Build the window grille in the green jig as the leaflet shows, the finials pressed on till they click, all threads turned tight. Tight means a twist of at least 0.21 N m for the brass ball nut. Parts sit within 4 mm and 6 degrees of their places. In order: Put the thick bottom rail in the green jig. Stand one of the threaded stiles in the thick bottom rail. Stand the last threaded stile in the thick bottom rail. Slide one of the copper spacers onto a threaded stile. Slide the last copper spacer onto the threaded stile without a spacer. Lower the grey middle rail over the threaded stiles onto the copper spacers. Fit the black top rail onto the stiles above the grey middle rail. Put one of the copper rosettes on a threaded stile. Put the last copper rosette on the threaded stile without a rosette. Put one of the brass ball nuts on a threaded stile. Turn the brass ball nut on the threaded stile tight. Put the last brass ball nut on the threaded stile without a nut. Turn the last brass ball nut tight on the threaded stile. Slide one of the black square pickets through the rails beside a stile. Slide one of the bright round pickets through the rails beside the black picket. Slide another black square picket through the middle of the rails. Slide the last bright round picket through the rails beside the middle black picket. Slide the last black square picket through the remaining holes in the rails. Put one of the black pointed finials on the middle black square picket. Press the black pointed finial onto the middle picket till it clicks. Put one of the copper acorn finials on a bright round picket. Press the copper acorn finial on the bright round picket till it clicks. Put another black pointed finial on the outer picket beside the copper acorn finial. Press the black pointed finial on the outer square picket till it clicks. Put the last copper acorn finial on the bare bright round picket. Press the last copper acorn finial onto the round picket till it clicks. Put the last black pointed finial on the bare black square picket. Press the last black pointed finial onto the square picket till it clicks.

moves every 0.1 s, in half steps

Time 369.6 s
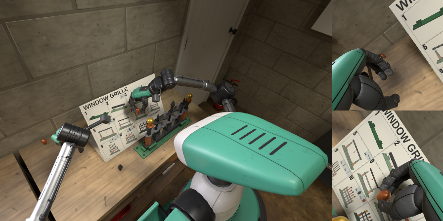C545 R496645393497600497402498521014t515531625i524560626m506561626r490540559l480538556e596627417 L445648338501600501572500430035t515478624i524428625m506428625r490460566l478461559e461619238

R564440574
R575448564
R589456554
R599466542500502500500
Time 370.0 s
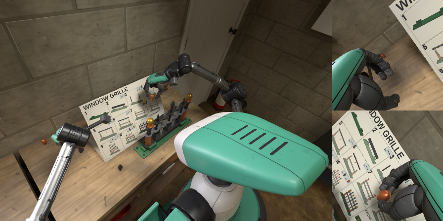C545 R512635406497600497402497521014t515531625i524560626m506561626r490540559l480538556e610626417 L445648338501600501572500430035t515478624i524428625m506428625r490460566l478461559e461619238

R606478528498502499500
R610490516
R604502507499502497500
R594512500
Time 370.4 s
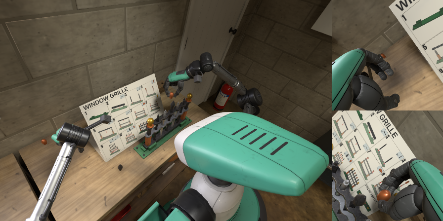C545 R534633410497600497403498523014t515531625i524560626m506561626r490540559l480538556e630628413 L445648338501600501572500430035t515478624i524428625m506428625r490460566l478461559e461619238

R570516496
R547514495
R522508496
hold
